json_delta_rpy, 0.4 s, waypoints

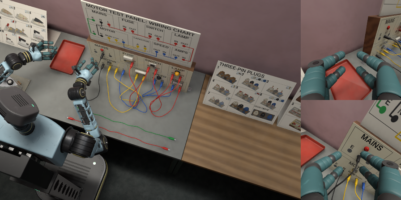R 527 -52 218, 95 13 -28, 26 -83 50, 37, tips 19 -26 131, 19 27 131, -19 26 131, -19 -26 131. L 553 181 210, 79 -54 -30, -56 -83 -1, 23, tips 19 19 131, 19 -19 131, -19 -20 131, -19 20 131. Base. Camera -168 -596 1682, 38 10 -92, 32 -95 2

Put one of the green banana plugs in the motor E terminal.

{"right": {"position": {"x": -45.6, "y": 20.0, "z": -13.0}, "rotation": {"roll": 10.0, "pitch": 5.5, "yaw": 27.0}, "grip": 0.32, "thumb": {"thumb_x": 0.0, "thumb_y": 0.2, "thumb_z": -0.1}, "index": {"index_x": 0.0, "index_y": -0.8, "index_z": -0.2}, "middle": {"middle_x": 0.0, "middle_y": -0.3, "middle_z": -0.7}, "ring": {"ring_x": 0.0, "ring_y": -0.2, "ring_z": 0.1}}, "left": {"position": {"x": -0.9, "y": -2.4, "z": -0.2}, "rotation": {"roll": 0.0, "pitch": 0.0, "yaw": -0.6}, "thumb": {"thumb_x": 0.0, "thumb_y": 0.0, "thumb_z": 0.6}, "index": {"index_x": 0.0, "index_y": 0.2, "index_z": 0.1}, "middle": {"middle_x": 0.0, "middle_y": 0.1, "middle_z": 0.5}, "ring": {"ring_x": 0.0, "ring_y": -0.4, "ring_z": 0.1}}, "base": {"forward": 0.0, "left": 0.1, "turn_left": 0.0}}
